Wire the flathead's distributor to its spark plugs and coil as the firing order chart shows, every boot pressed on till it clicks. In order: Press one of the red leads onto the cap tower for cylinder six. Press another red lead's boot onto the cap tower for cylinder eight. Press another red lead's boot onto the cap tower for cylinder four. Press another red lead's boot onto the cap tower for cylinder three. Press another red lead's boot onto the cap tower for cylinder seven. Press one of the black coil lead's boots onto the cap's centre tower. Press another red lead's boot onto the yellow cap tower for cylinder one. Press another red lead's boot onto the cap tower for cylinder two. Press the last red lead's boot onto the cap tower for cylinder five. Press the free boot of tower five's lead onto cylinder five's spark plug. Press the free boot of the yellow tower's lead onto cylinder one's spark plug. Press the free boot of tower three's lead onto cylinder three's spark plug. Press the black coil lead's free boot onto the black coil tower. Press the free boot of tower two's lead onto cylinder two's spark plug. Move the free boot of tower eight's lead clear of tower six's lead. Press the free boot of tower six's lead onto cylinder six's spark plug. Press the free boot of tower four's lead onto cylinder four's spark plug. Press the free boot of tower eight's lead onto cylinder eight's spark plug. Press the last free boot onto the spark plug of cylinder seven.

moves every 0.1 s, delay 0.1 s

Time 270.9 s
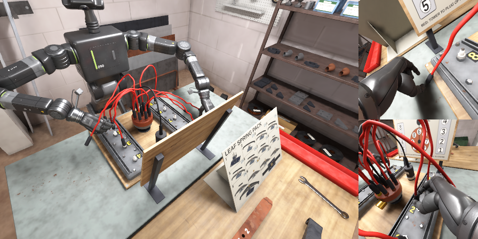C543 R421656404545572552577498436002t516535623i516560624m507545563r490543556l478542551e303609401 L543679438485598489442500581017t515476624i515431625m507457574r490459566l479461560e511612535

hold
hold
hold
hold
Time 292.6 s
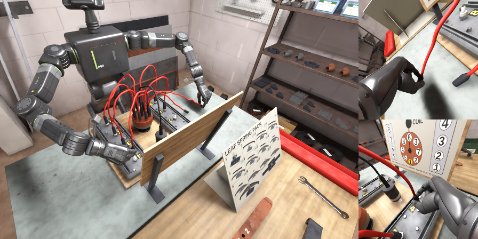C543 R454656366535573559587498450003t515534624i516558625m506545563r490543556l478542551e350625392 L545678474499600499439500579002t520466624i516441625m507455562r490457556l478458551e508608567

Lt503465482
hold
R498498500 Lt500466483
hold
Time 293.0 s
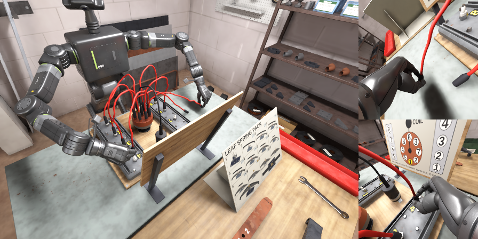C543 R453656365535573559587498450003t515534624i516558625m506545563r490543556l478542551e350625391 L545678474499600499439500579002t521465624i516441625m507455562r490457556l478458551e508608567

hold
Lt499466483
hold
hold
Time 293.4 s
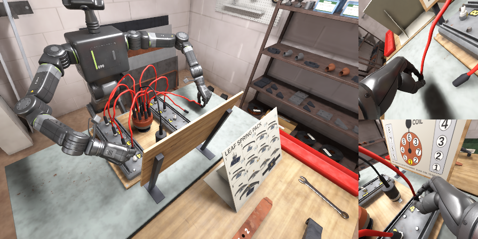C543 R453656365535573559587498450003t515534624i516558625m506545563r490543556l478542551e350625391 L544678474499600499439500579002t520465624i516441625m507455562r490457556l478458551e508608567

R498502501 L498494497499501501500
R497507501 L495487492498502502500t499466483i508535480
R497510501t507534483 L492476483496503505500e502492494
R498510501 L488466475495504508500
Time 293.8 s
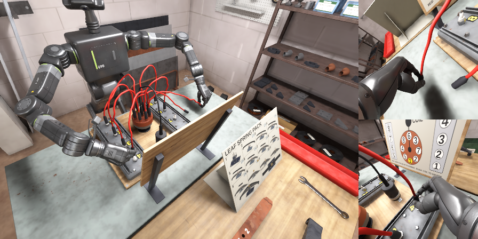C543 R453659366535573559587498450003t515534624i516558625m506545563r490543556l478542551e350626392 L543673471495600496441500581002t520465624i516441625m507455562r490457556l478458551e509607566

R498509501 L485460469494505510500
R498509500 L483462468493506511500
R498509500 L482465464492506512500t499466483
R498511501 L481470462491506512500
